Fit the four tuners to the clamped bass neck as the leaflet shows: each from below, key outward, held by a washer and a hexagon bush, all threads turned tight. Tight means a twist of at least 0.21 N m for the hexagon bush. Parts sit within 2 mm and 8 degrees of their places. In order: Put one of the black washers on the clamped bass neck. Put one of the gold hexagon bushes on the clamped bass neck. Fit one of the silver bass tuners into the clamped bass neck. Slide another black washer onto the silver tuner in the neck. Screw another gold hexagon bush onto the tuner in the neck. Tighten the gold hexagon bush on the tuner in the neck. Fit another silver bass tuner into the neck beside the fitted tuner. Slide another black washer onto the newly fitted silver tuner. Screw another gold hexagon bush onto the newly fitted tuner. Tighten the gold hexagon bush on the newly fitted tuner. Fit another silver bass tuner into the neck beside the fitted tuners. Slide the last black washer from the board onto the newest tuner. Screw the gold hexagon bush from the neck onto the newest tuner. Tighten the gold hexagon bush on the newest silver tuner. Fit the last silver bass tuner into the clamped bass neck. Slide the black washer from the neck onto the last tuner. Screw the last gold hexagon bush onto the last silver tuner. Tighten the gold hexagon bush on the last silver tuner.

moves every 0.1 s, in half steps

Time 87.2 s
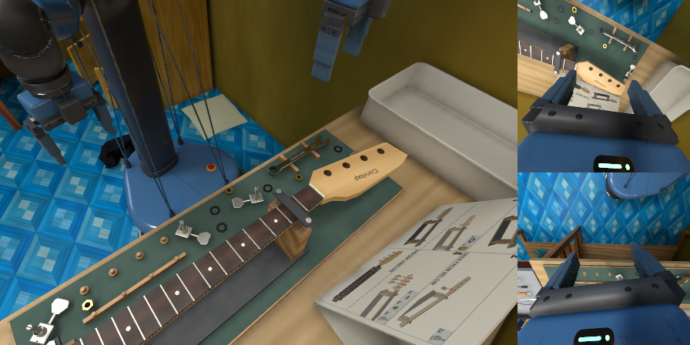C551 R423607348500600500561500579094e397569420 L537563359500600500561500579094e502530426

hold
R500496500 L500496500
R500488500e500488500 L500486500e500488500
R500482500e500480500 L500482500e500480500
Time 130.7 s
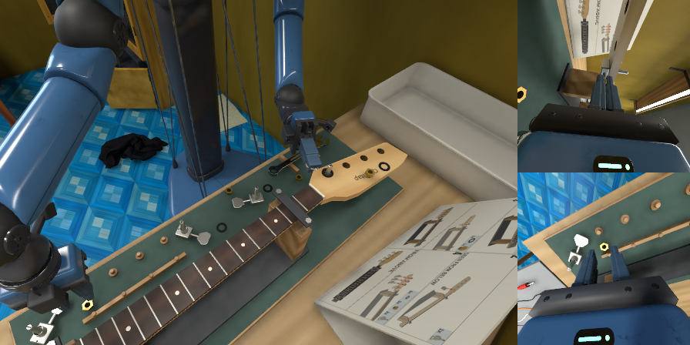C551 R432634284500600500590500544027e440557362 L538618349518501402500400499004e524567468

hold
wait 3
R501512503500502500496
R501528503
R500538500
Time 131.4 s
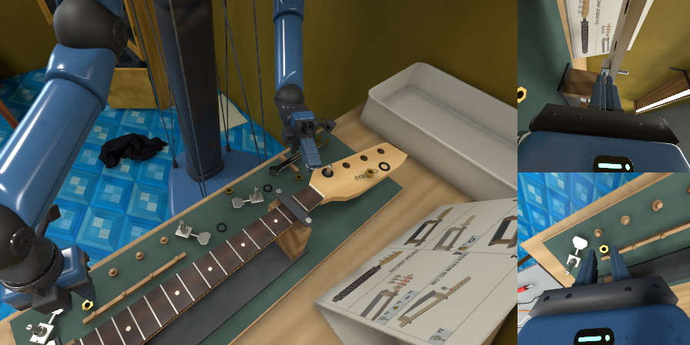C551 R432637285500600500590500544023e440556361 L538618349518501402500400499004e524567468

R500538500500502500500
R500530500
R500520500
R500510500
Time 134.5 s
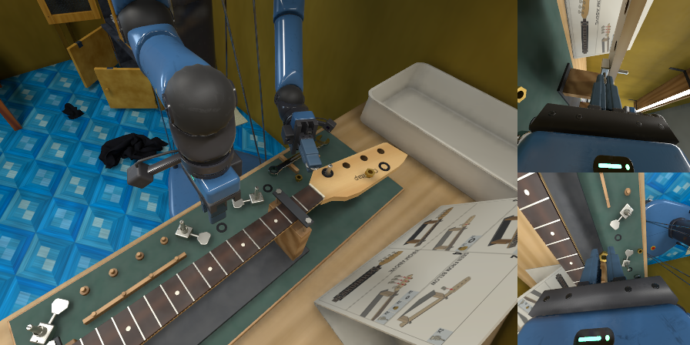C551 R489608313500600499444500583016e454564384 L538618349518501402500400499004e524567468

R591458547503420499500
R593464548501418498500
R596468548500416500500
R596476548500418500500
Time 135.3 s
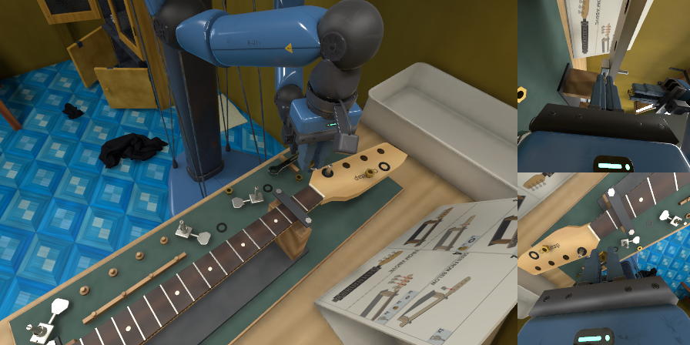C551 R532598335500600500406500465016e470560382 L538618349518501402500400499004e524567468

R578500538500432500500
R558500529500448500500
R537498520501468498500
R518498510501486498500
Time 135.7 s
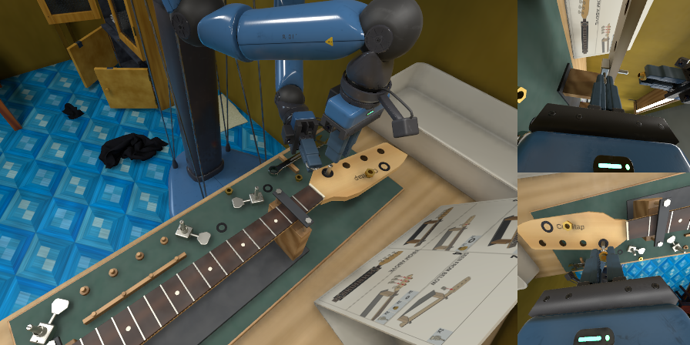C551 R544598341499600500423500436016e478557382 L538618349518501402500400499004e524567468

hold
hold
hold
hold
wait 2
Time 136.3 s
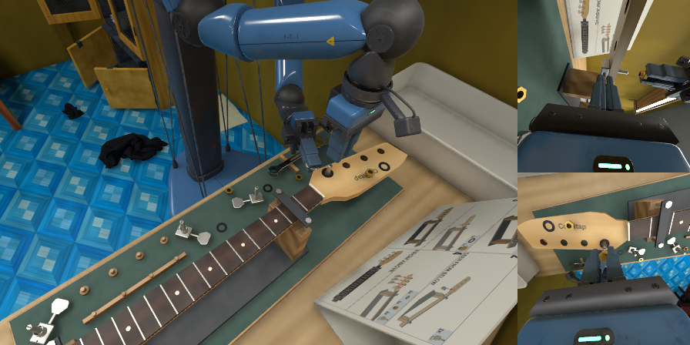C551 R544598341500600500423500436016e478557382 L538618349518501402500400499004e524567468

hold
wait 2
R497516501
R496532502
R496532502
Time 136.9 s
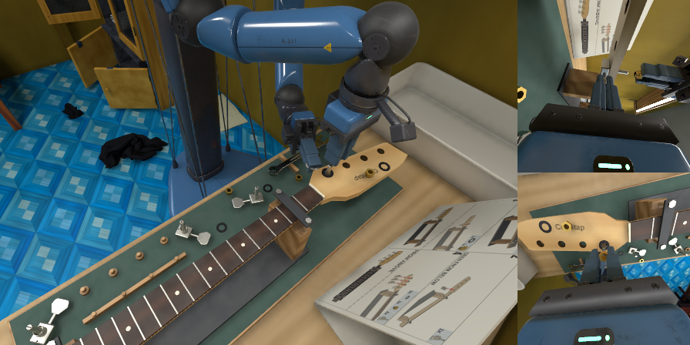C551 R543601341499600500423500436016e477558383 L538618349518501402500400499004e524567468

R499522502
R499516502
R500512500
R500508500
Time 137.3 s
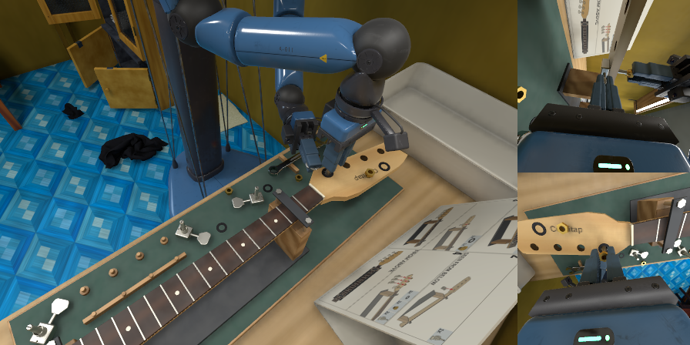C551 R543605341500600500423500436016e477558383 L538618349518501402500400499004e524567468

hold
hold
hold
hold
R499510502
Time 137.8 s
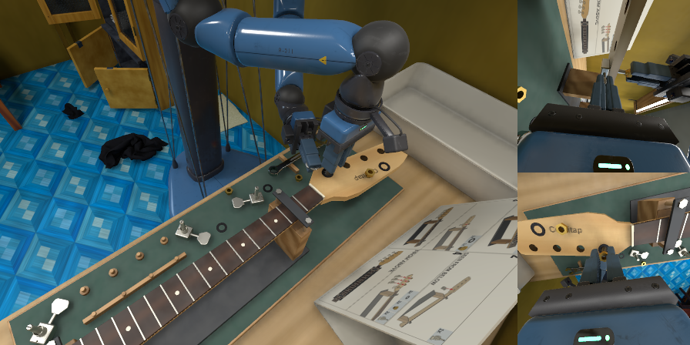C551 R543606341500600500423500436016e476558383 L538618349518501402500400499004e524567468

R499520502
R500522500
R500518500
R500512500
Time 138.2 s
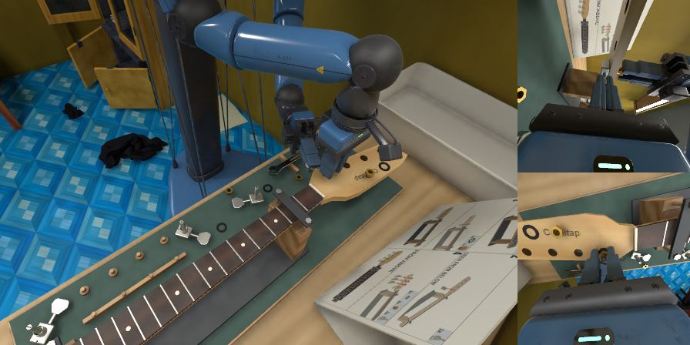C551 R543611341500600500423500436016e476558383 L538618349518501402500400499004e524567468

R500508500498506499500
R498504499498544499500
R497500498500586500500
R496500499500604500500
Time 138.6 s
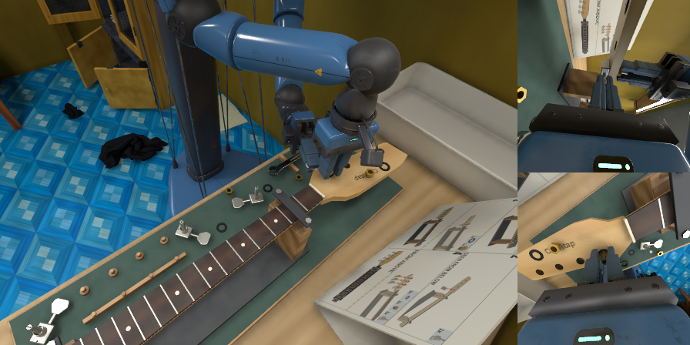C551 R543611341500600500403500474016e476559383 L538618349518501402500400499004e524567468

R496500499500608500500
R494500501500608500500
R496500502500608500500
R496500502500608500500
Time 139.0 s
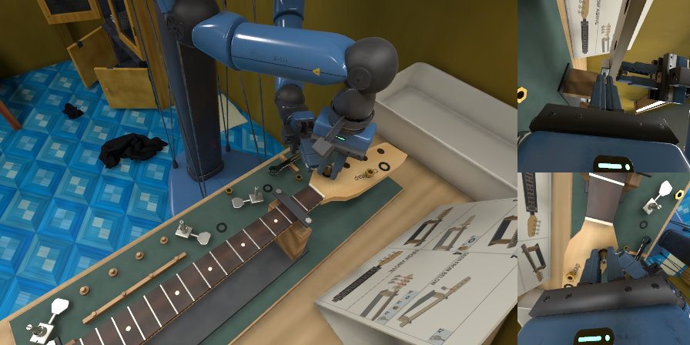C551 R542611341500600500415500553016e475559384 L538618349518501402500400499004e524567468

R496500502500608500500
R496502502500608500500
R497502505500608500500
R497500505500608500500
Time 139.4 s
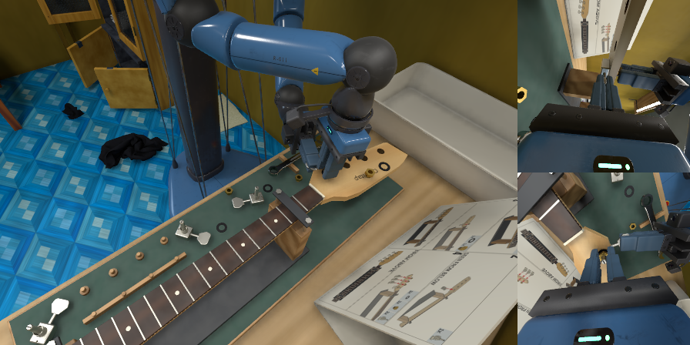C551 R542611341500600500481500598016e475559384 L538618349518500402500400499004e524567468

R499500504500608500500
R499502504500608500500
R499502504498608499500
R501500506498608499500
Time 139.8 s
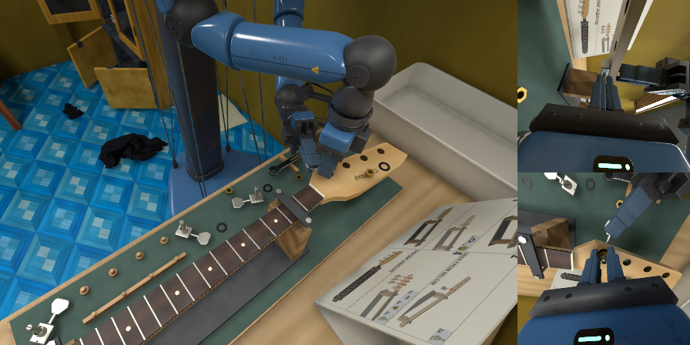C551 R542611342500600500559500581016e475559384 L538618349518500402500400500004e524567468

R501500506500608500500
R502502504501608498500
R502502504501608498500
R503500502500608500500
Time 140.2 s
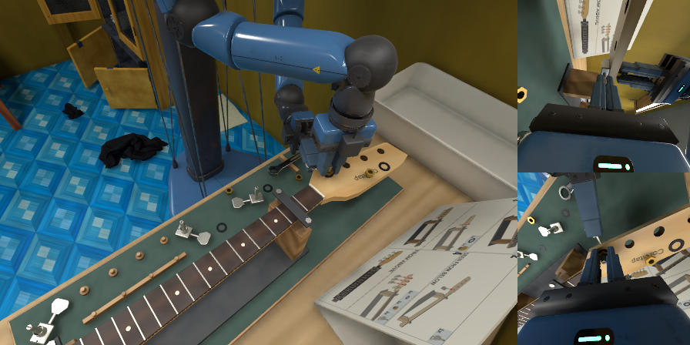C551 R542611342500600500598500522016e475559384 L538618349518501402500400499004e524567468

R503500502500608500500
R503500502498608499500
R503502499498608499500
R503502499499608497500
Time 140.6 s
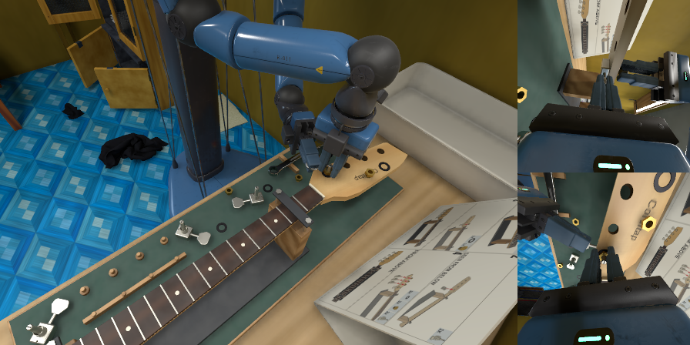C551 R543611342499600500576501436016e476559384 L538618349518500402500400500004e524567468

R501500498499608497500
R501500498498610499500
R501500498500610500500
R501502498500608500500
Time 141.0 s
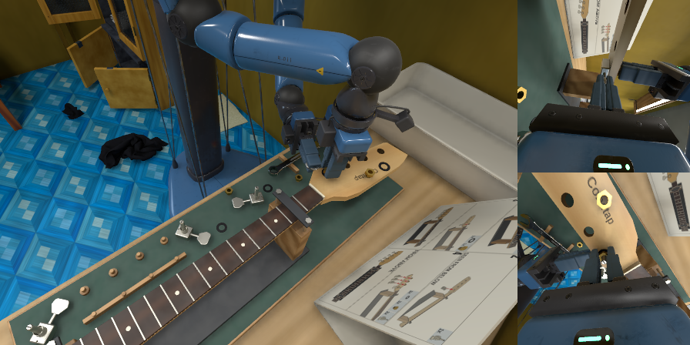C551 R543611342500600501504501400016e476559384 L538618349518500402500400500004e524567468

R499502497498600499510
R499500497498562499500
R500500500498522499500
hold
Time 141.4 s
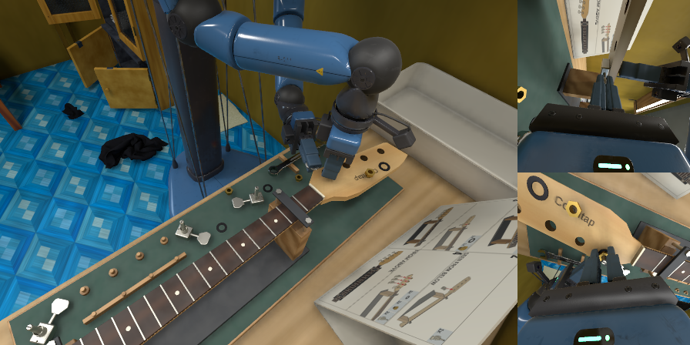C551 R543611341500600500467500406016e476559384 L538618349518500402500400500004e524567468

hold
hold
R500498500500492500500
R496498502500454500500
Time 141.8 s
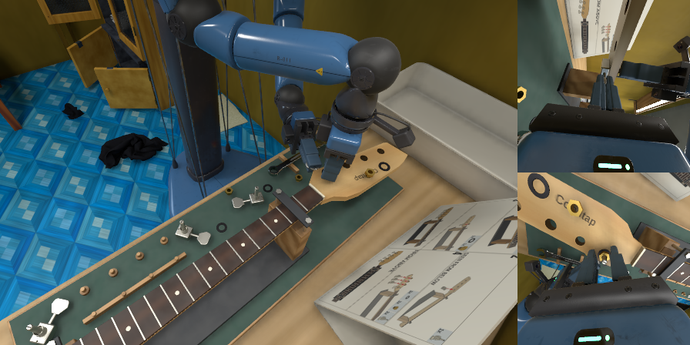C551 R543612341500600500469500405026e476559384 L538618349518501402500400499004e524567468

R493496503500412500500
R494498501500392500500
R497498501500390500500
R499500502500390500500
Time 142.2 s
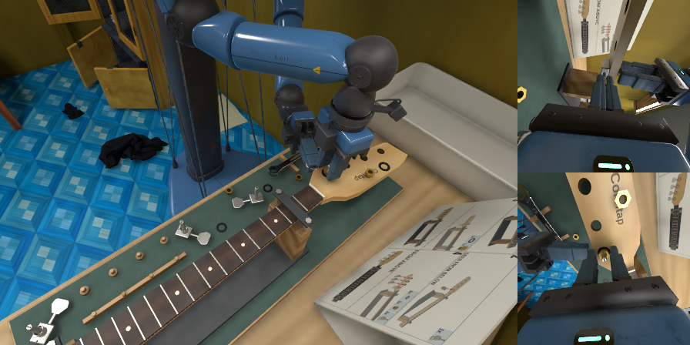C551 R542611342500600500541500409026e475559384 L538618349518501402500400499004e524567468

R500500500500390500500
R500500500500390500500
R500498500500390500500
R500498500500390500500
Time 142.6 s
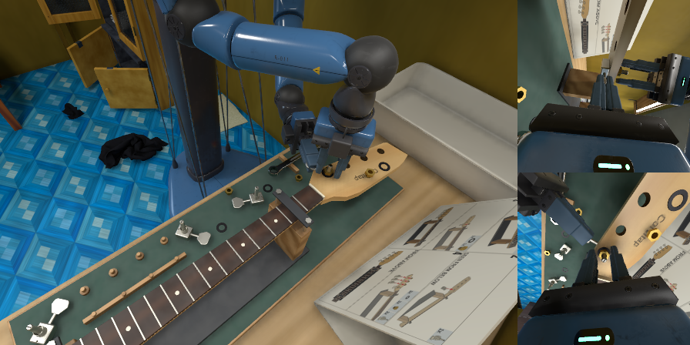C551 R542611342500600500595500469026e475559384 L538618349518501402500400499004e524567468

R500500500500390500500
R499500502500390500500
R499498502500390500500
R500498500500390500500
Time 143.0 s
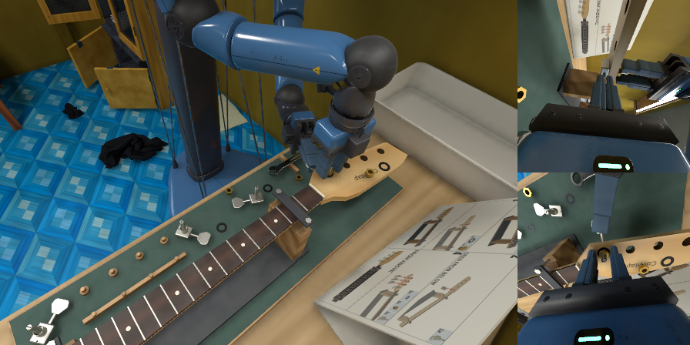C551 R542611342500600500587500550026e475559384 L538618349518501402500400499004e524567468

R500500500500390500500
R500500500500390500500
R500500500500388500500
R500498500500390500500
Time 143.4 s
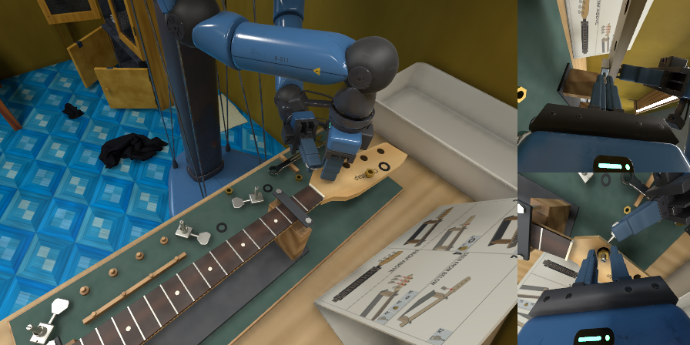C551 R543611342500600501510499600026e475559384 L538618349518501402500400499004e524567468

R499498502500390500500
R499500502498390499500
R500500500498396499474
R500500500500436500500
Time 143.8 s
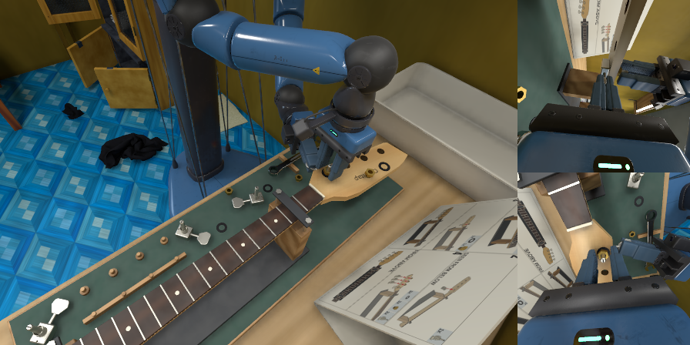C551 R542611342500600500442500582026e475559384 L538618349518501402500400499004e524567468

R500500500500478500500
hold
hold
R499498502
